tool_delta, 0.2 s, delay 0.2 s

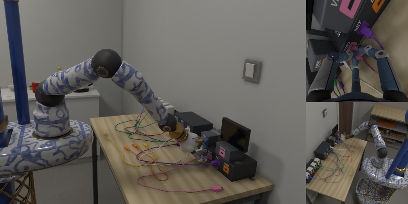R 240 505 962, 68 68 27, -63 73 -27, 10, tips 0 -7 141, 15 4 145, -16 4 144. Base. Camera 547, 1 27 96, 100 -4 0

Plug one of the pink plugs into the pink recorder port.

R500493507500500500490t500501499i481497490m519497490 B500500500
